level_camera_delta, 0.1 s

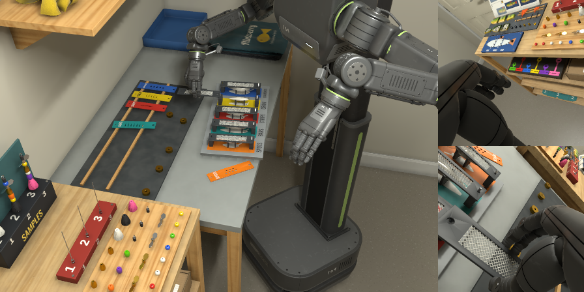R -97 1048 1463, 0 100 -2, -18 -2 -98, 33, tips 13 16 104, 20 62 105, 6 62 106, -8 35 47, -18 35 43. L 192 757 830, 0 100 0, 77 0 64, 81, tips 13 10 103, 18 -89 104, 3 -90 105, -11 -90 102, -24 -88 86. Base. Camera 1963, -1 67 74, 100 2 0

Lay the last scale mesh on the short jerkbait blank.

R581500514500497499485t501512498i499493499m500494499r500499501l500500500 L500500500500500500500 B500500500
